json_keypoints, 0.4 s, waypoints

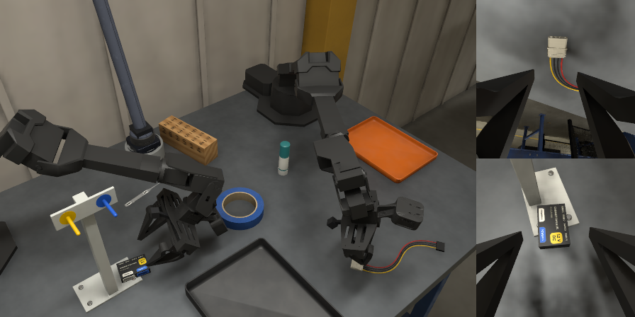R 317 -158 54, -20 -69 -70, -97 26 3, 66. L 588 185 54, 24 20 -95, -54 84 4, 42. Camera 866 -344 777, -60 45 -66, 60 80 0
{"right": {"points": [341.2, -75.1, 137.5, 358.3, -168.7, 52.7, 275.2, -146.7, 55.3]}, "left": {"points": [559.7, 161.3, 167.6, 571.6, 211.5, 55.0, 605.1, 159.4, 52.3]}}

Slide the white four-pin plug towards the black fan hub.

{"right": {"points": [343.2, -77.9, 122.7, 361.5, -173.7, 40.7, 277.7, -155.0, 45.2]}, "left": {"points": [559.9, 161.2, 167.4, 571.7, 211.6, 54.7, 605.2, 159.2, 52.0]}}
